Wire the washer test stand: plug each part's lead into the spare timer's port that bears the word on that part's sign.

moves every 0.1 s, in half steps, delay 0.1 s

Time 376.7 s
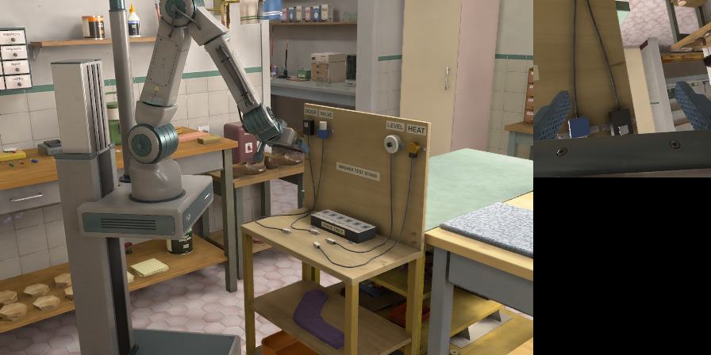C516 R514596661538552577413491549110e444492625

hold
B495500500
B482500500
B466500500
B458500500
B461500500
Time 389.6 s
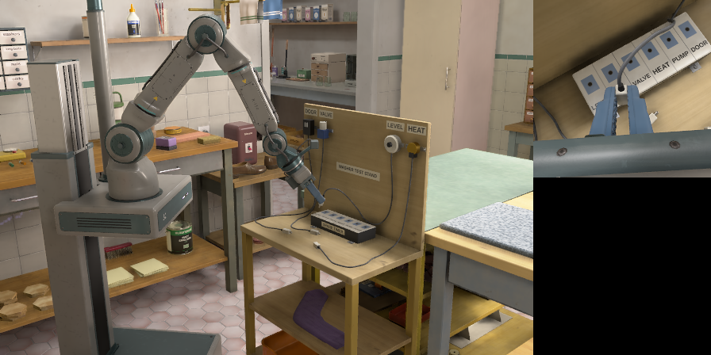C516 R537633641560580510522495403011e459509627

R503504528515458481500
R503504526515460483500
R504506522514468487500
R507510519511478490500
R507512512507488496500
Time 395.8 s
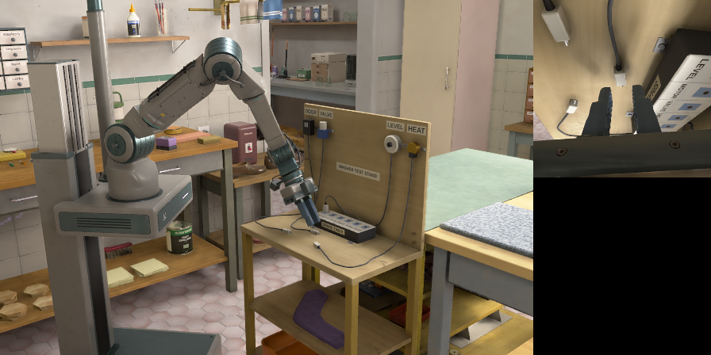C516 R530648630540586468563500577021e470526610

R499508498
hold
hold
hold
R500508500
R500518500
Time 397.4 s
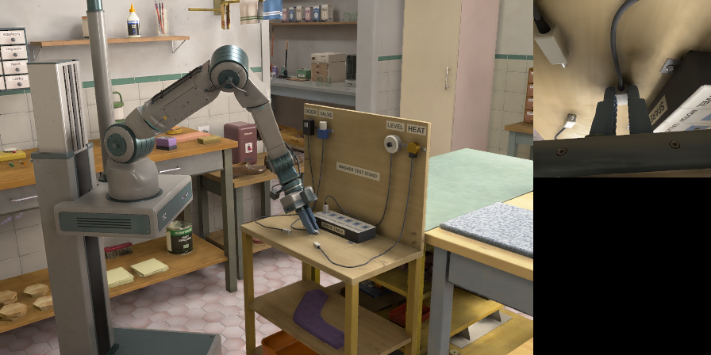C516 R530654629540586467563500577011e474531611

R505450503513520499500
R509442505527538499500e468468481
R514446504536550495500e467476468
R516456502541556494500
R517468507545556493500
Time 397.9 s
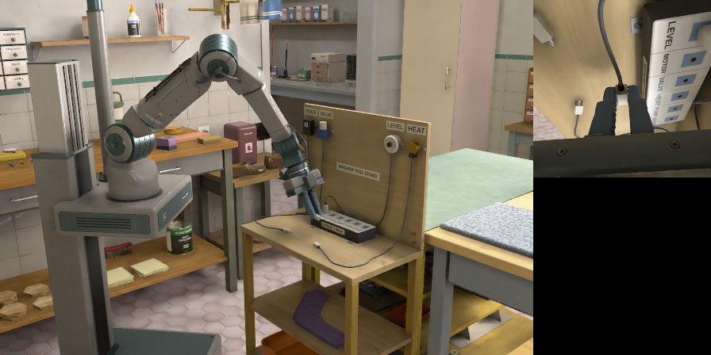C516 R533641630533591474582485555012e467524608

R519472507548556492500
R519478505549554488500
R519480507551552489500
R519484507553550489500e475506454
R519486507553548487500e476510452
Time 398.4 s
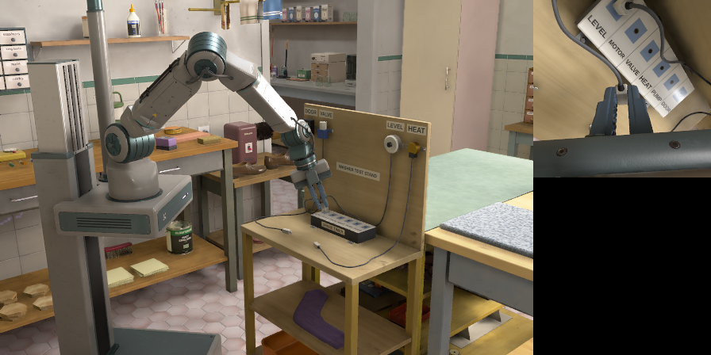C516 R537635632534594499594466498011e461522598

R519492507555546488500e479512455
R518494509557544488500e482512460
R521496508559542489500e485516463
R521498508558540491500e490518468
R522500510560538493500e498526470
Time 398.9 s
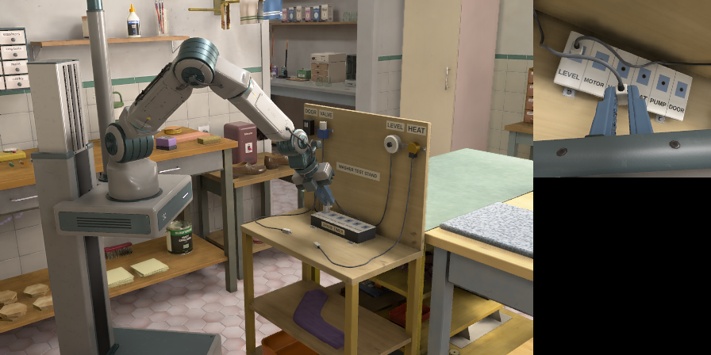C516 R543633634549583528579472445011e456525588

R524504513558536493500e503532472
R523508508549528495500e507538473
R520510510538520498500e510538478
R514510510521510499500e511528489
R510510509e512514501
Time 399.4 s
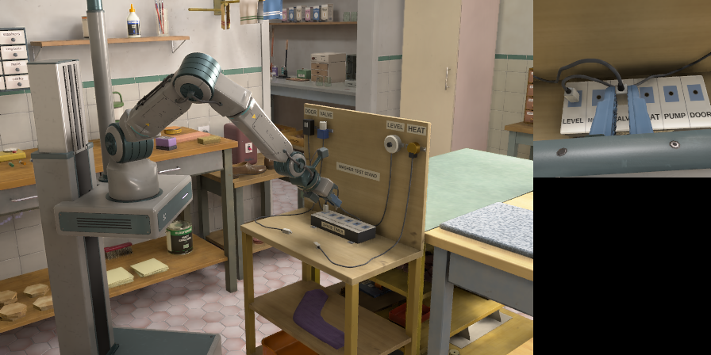C516 R548635637561565546560500420011e457533581

Re509504505
R502502501
hold
hold
hold
R505512505507500489500
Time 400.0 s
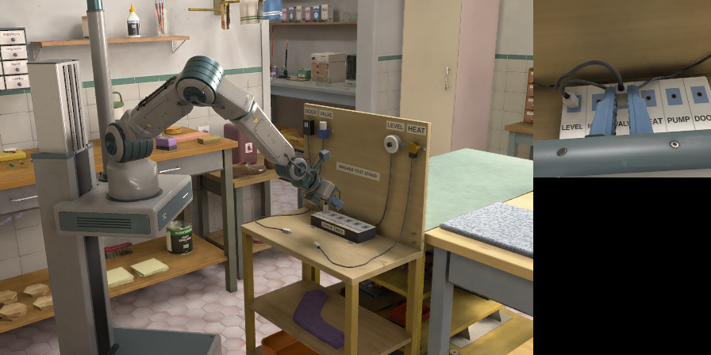C516 R549636638561564546560500420011e458535581

R510524509513500483500
R510528509513502483500
R507518504509502488500
R503512503
R502508501
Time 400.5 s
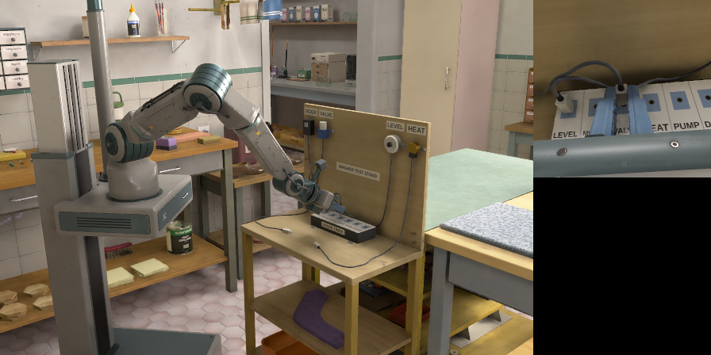C516 R551640639568553550559500420011e463541581

R500510500
R500516500
R500520500
R500526500
R500530500
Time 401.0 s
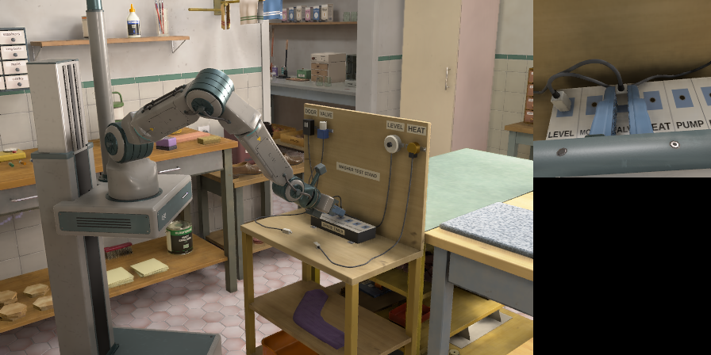C516 R551643639569552551559500420011e464543581

R498530499
R498534499
R498538499
hold
R500538500
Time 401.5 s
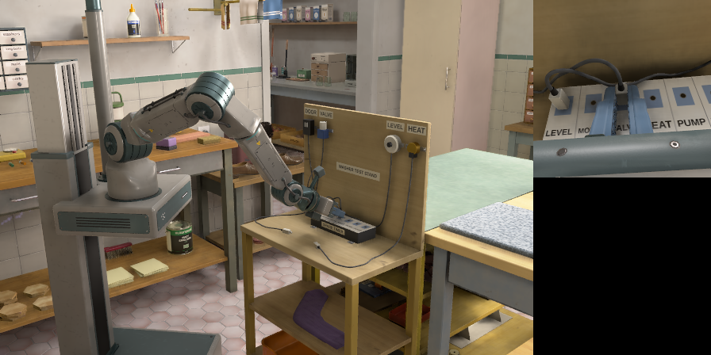C516 R551644639570549552559500420011e465545580

R500528500
R500518500
R500506500
R500498500
R499496502
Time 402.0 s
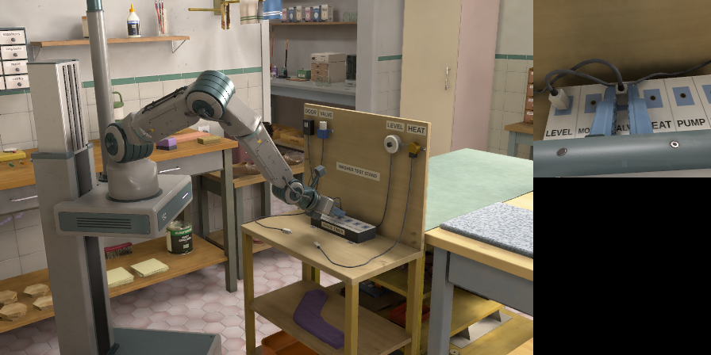C516 R551644639569552551559500420011e464544581

hold
hold
R500500500
hold
hold
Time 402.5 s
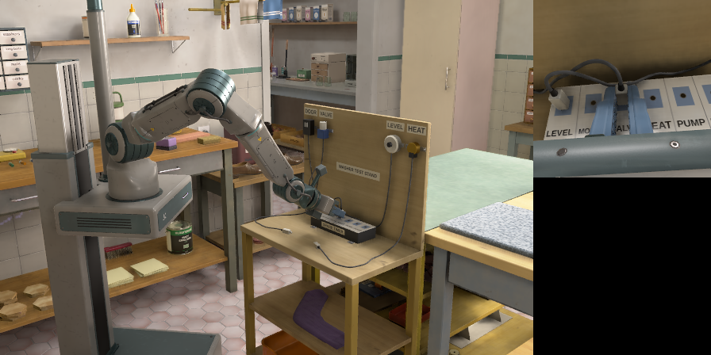C516 R551644639568553550559500420011e464543581

hold
R500500500500500500510
hold
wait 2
R495496497
R486488490
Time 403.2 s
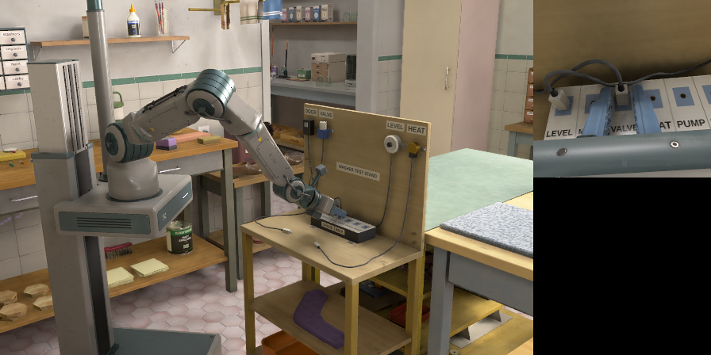C516 R551644639568553551559500420021e464543581

R471480484494496500500
R452476479477488502500
R439478480458480503500
R440482484447474504500
R449490490442470507500
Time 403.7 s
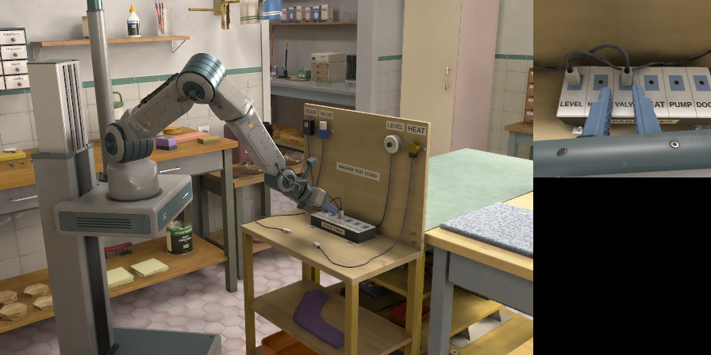C516 R542639635564561547565489425021e458531584

R455496492442466509500
R456498494442464509500
R458500495444464510500
R461502500443462512500
R463504498445460512500
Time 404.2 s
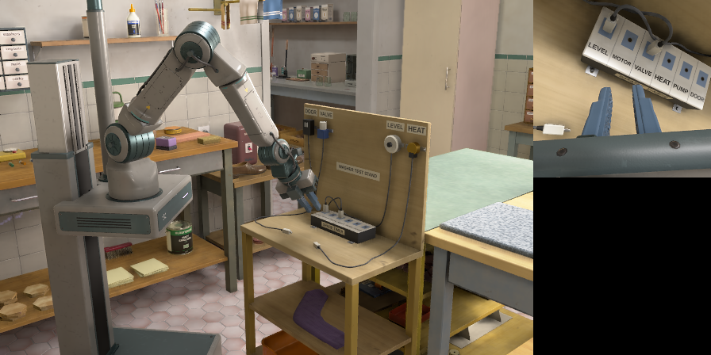C516 R530637633548584526585463461021e455514603

R464506496447458513500
R463508498447458513500
R467510501449456511500
R468512504449454511500
R469514500452454510500
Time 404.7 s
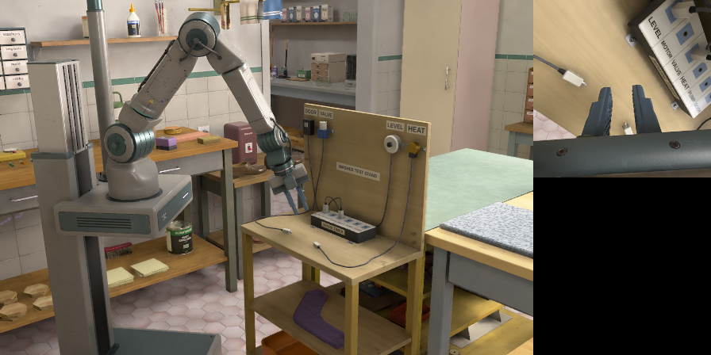C516 R520638632534594498593466514021e455509617

R469516500454452508500
R471520500457452507500
R472526503459452506500e525516531
R477528502464456505500e529522524
R483530502472466503500e529526516
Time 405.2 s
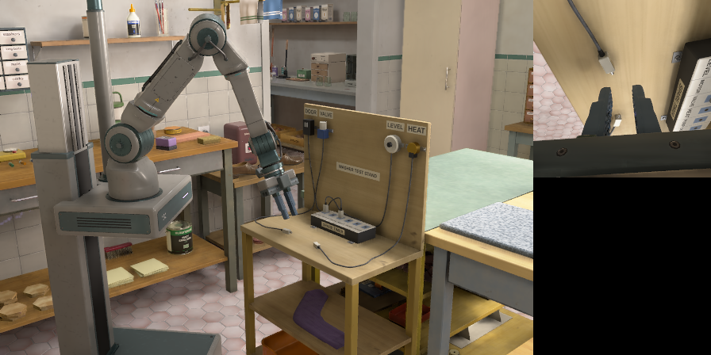C516 R513643633534590474578489562021e460510629

R489528501481476501500
R496522501
R498514499
hold
hold
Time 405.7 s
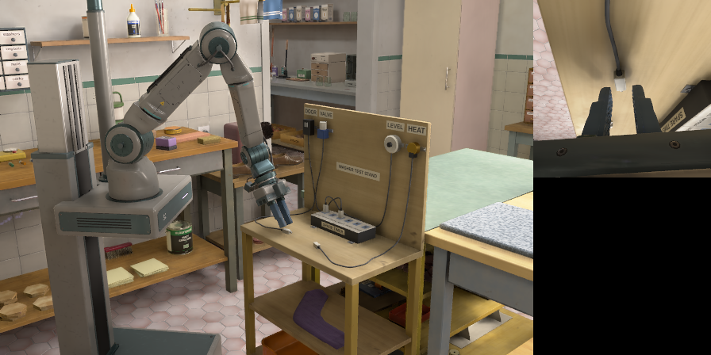C516 R510649633538587468565500576021e466515631

hold
R498510499
R498518499
R498520499
R500518500
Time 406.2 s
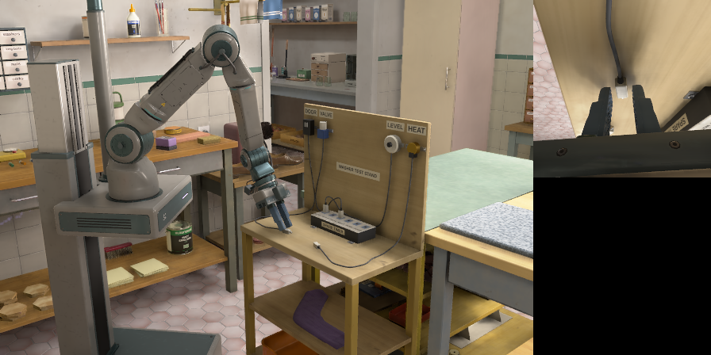C516 R510652633538587468565500576021e467517631

R500512500
R500506500500500500479
hold
R502504501
hold
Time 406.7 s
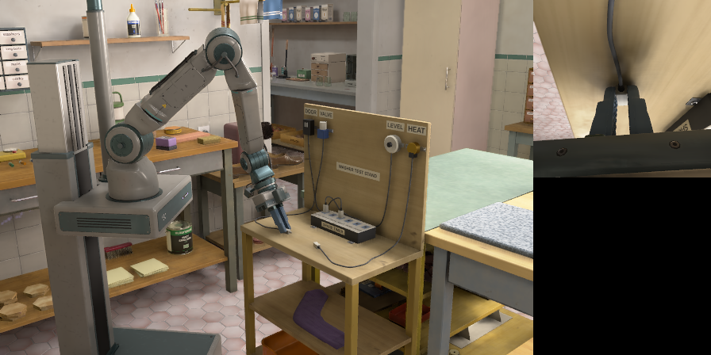C516 R510654633538587467565500576011e469519630

R502500501
R502488499
R507472498502502499500
R519454493512518495500
R533442486524534488500
R544446483533544484500
